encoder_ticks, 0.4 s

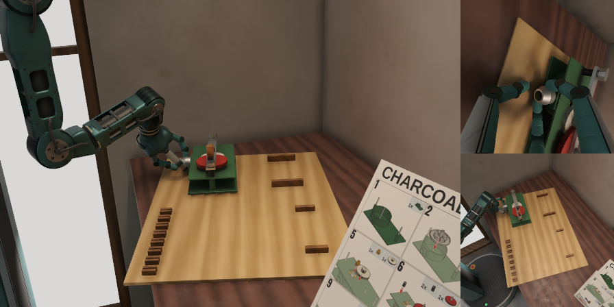R joints -23 -7 115 27 -100 40, 391 183 34, 57 24 -78, 79 -41 45, 33, tips 0 -24 153, 22 13 153, -22 13 154. Torso joints 756. Base. Camera 241 -1107 562, 21 91 -37, 97 -25 -5
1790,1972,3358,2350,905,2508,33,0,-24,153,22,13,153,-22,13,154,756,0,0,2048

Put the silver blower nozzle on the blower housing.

1710,2032,3335,2251,812,2598,31,0,-29,153,17,9,151,-20,12,152,756,0,0,2048
